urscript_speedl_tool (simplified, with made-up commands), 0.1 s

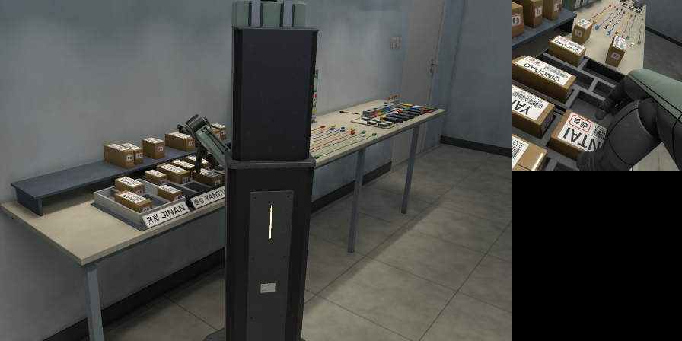R -195 645 1824, -21 96 16, 65 1 76, 38, tips 19 16 149, 19 93 150, 8 54 76, -14 51 67. Base. Camera 666, 1 34 94, 100 -3 0

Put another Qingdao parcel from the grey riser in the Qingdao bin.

speedl(in_tool([0.185, -0.078, -0.010, 0.00, 0.00, 0.00]), a=5)
rq_move(166)
set_thumb([0.000, 0.012, 0.000])
set_index([0.000, 0.000, 0.000])
set_middle([0.000, 0.000, 0.040])
set_ring([0.000, 0.000, 0.040])
set_base([0.000, 0.000, 0.00])
